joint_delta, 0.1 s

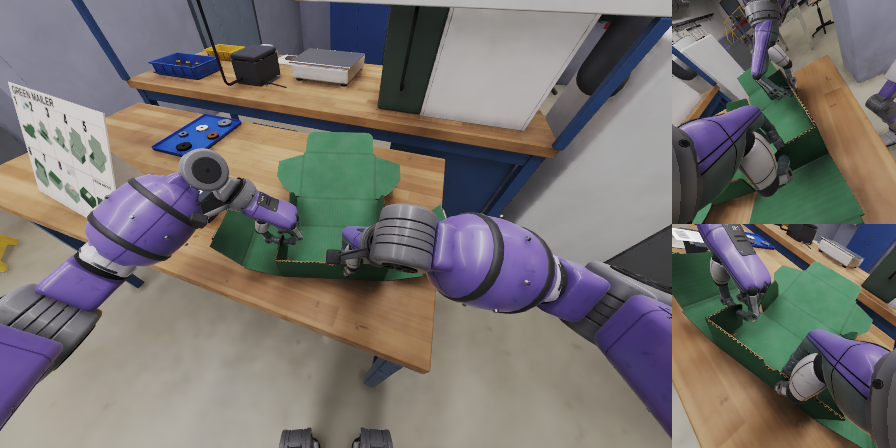R joints 76 37 -67 131 34 -90 76, 404 -22 57, -15 16 -98, 98 13 -13, 0, tips 15 39 123, 17 52 124, 4 51 123, -13 48 121. L joints 67 39 -38 100 83 -83 -49, 471 117 52, 0 -1 -100, -1 100 -1, 0, tips 17 -36 106, 19 -51 107, 6 -45 62, -10 -43 56. Torso joints 401. Base. Head 0 50. Camera 172 0 476, 64 0 -77, 0 -100 0

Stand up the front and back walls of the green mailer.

R495500495492496504499500t504527487i503485493m501494497r501496498 L502503504510496502527500t500501500i500499500m500500500r500500500 B500500500
